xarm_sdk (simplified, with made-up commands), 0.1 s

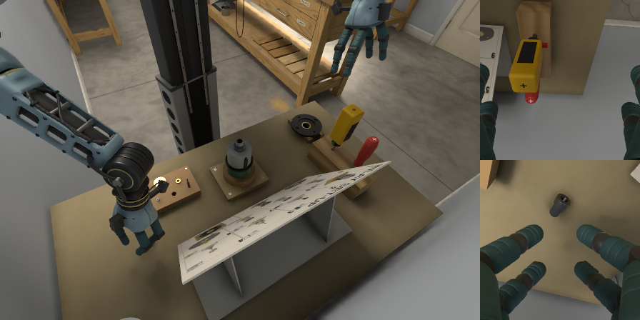R 345 -449 885, 9 -30 -95, 96 30 0, 26, tips 19 -21 131, 19 21 131, -19 21 131, -19 -21 131. L 426 183 1122, 30 -4 -95, 15 99 0, 112, tips 19 66 131, 19 -66 131, -19 -66 131, -19 66 131. Base. Camera 631 -408 1442, -43 42 -80, 67 74 2
right.set_servo_cartesian([344.6, -449.3, 884.5, -179.7, 17.9, 107.3])
right.set_gripper_position(201)
right.move_thumb(18.7, -21.2, 131.2)
right.move_index(18.6, 21.5, 130.8)
right.move_middle(-18.6, 21.0, 131.0)
right.move_ring(-18.6, -21.0, 131.0)
left.set_servo_cartesian([425.7, 183.4, 1122.1, 180.0, 17.7, 171.5])
left.set_gripper_position(850)
left.move_thumb(18.6, 66.1, 131.1)
left.move_index(18.6, -66.1, 131.0)
left.move_middle(-18.6, -66.1, 131.0)
left.move_ring(-18.6, 66.1, 131.0)
base.move(0.0, 0.0, 0.0)

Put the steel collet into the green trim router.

right.set_servo_cartesian([340.6, -446.7, 882.3, -179.7, 26.9, 89.5])
right.set_gripper_position(205)
right.move_thumb(18.7, -21.4, 131.3)
right.move_index(18.6, 21.8, 130.9)
right.move_middle(-18.6, 21.3, 131.1)
right.move_ring(-18.6, -21.4, 131.1)
left.set_servo_cartesian([425.8, 183.5, 1122.0, 180.0, 17.8, 171.5])
left.move_index(18.6, -66.2, 131.0)
